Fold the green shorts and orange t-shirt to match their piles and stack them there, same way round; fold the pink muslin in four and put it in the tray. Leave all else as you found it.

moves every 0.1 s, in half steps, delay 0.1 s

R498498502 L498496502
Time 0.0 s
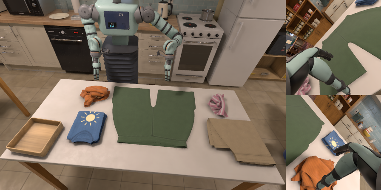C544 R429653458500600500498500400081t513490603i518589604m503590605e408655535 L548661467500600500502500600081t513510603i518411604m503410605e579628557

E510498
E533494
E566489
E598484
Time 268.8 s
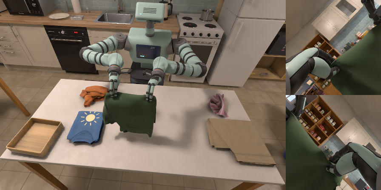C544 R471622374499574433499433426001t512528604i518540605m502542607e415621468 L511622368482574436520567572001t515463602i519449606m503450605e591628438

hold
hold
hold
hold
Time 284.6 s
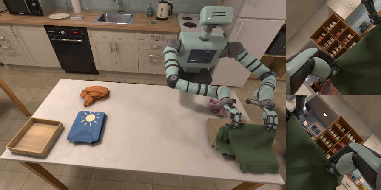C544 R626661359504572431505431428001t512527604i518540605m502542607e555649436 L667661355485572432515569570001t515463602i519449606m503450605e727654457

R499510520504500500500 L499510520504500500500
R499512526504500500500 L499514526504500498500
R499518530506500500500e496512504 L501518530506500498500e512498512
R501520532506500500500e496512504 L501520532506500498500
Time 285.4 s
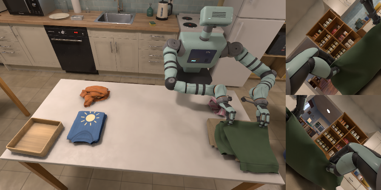C544 R627671370504578437505437422001t512527604i518540605m502542607e553656439 L668671367487578439517563576001t515463602i519449606m503450605e732655463

R499522532506500502500 L501522532506500500500
R501520532508500502500 L501520532508502498500
R501520532510500500500 L501520532508500498500
R501522532510500500500 L501522532508500498500
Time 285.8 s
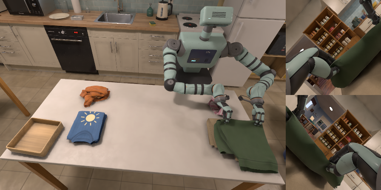C544 R628676377503581442505442419001t512527604i518540605m502542607e552661441 L669677374487581443517559579001t515463602i519449606m503450605e734656467

R501522532508500500500 L499520530508500498500
R501522532508500500500e500514508 L499520530510500498500m501511495
R499520530508500502500e500510506 L499518530510500498500
R499516526508502502500e502512506 L501518526508500498500
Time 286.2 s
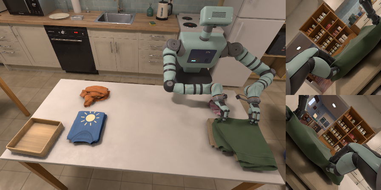C544 R628682384503585447506447415001t512527604i518540605m502542606e552665443 L669682380488585448518553583001t515463602i519449606m504450605e736656470

R501512520506500500500 L501514520506500498500
R500508516506500500500 L498508516
R498504510 L498502510502500500500
hold
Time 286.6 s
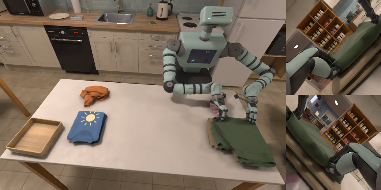C544 R628684387502587450505450414001t512527605i518540605m502542607e552667444 L669685383489586451518550584001t515464602i519449606m504450605e736656471

hold
hold
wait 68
R498502508 L498498508
R498502514 L498498512
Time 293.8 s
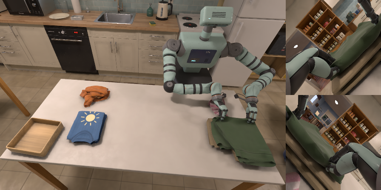C544 R628684387502587450505450414001t513527605i518540605m502542607e553667444 L669685384489587451518550585001t515464602i519449606m504450605e737656472

R498502516 L498498514
R500504514 L498498514
R500502510 L498498510
hold
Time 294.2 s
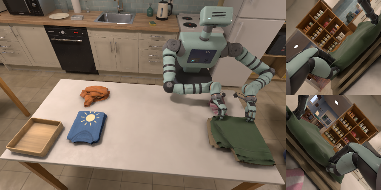C544 R628684389502587450505450414001t513527605i518540605m502542606e553669445 L669685386489586451518550585001t515464602i519449606m504450605e737657473

hold
R498502502
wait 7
R498502506i496478487 L500498506502500500500t502474485
R498504510504500500500t503529488i498485491m502491494 L500500510504500498500t500482492i498517493m499508497
R498504510508500500500t501511497i499501499m501503498 L500500510506500498500t498501500i499504498m499499499
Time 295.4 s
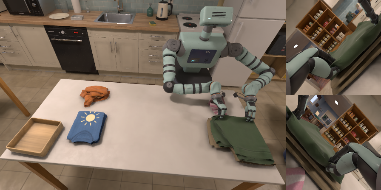C544 R628685390502587451505451413002t513527605i518540605m503542606e553669446 L669685387489587452518549585002t515464603i519449606m504450605e738656473

R498504510510500500500t500507500i500506501m500503499 L500498508508500498500t497508502i499500500m499499500
R498502510510500500500t499500500i500512501m499508499 L500498508510500498500t498515502i499494500m500493500
R498500508510500500500t500502499i500506499m499503499 L500498508510500498500t498510501i499498500m500498500
R498498506510500500500t500497498i500510498m500508498 L500498508508500498500t499512500i500494499m501493500e502480490
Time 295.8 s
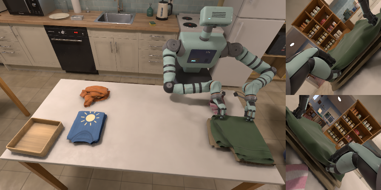C544 R628686392502590457506457410010t513528605i518550606m503551606e553670446 L670686389491590458519543588019t513476605i517445606m503445605e738654472

R498498506510500500500t500500499i500505499m500503499 L500496506508500498500t500503500i500499500m501498500e502480490
R498498506510500500500t500493499i500508499m500507499 L498496506510500498500t500505500i500494500m501493500
R498496508508500502500t500489500i500508500m500511499 L498496508510500498500t500505500i500493500m500494500
R498496512508500502500t500489500i500508501m500514499 L500496512508500498500i500494500
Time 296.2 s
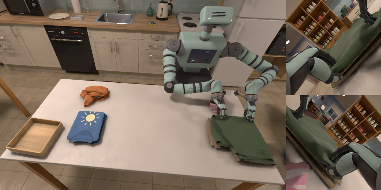C544 R628686393502593464506463407023t513523604i518558604m503559604e554670446 L670686390492593464520536591030t512482605i517440606m504438605e739650471

R500498516510500500500t500492501m500510500e504500500 L500496516508502498500t500503500
R501498522508500500500m500501501e504502502 L501496522510502498500
R499496526508500500500m500497501 L501498526510500498500
R499494526510500500500m500496501 L501496526510500498500
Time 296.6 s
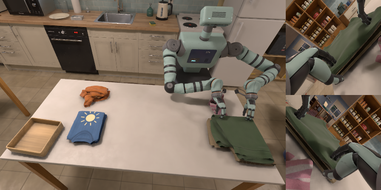C544 R628686398502595470506470405038t513515605i518564605m503566605e555672447 L670686394493595471521530593037t512485605i518436606m504435606e740647471

R501492524508500502500 L499492526508500498500m500501500
R501488524504500502500 L499486524m499502500
R501484520502500500500 L501484520502500500500
R500486512 L498488512m500501500
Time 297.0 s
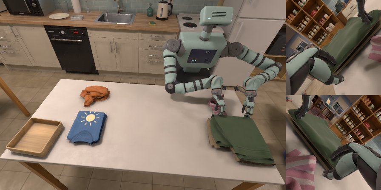C544 R629684402501596474506474404037t513514605i518564605m503564605e557674449 L671684399494596474521526594036t512485605i518436606m503437605e741644472

hold
Lm500499500
hold
hold
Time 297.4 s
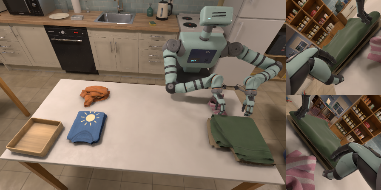C544 R629683403501597474506474404037t513514605i518564605m503564605e558674449 L671684399494597475521526594036t512485605i518436606m503436606e741643472

hold
L500496502
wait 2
L498496500
hold
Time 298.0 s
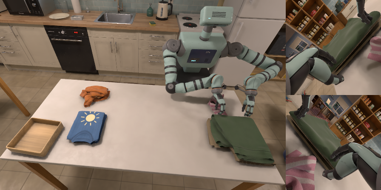C544 R629683403501597474506474404037t513514605i518564605m503564605e558674449 L671684399494597475521526594036t512485605i518436606m503436606e741643473

L498496502
R496490504 L498490504
R496480508 L500478508
R494466512e508496496 L500464512
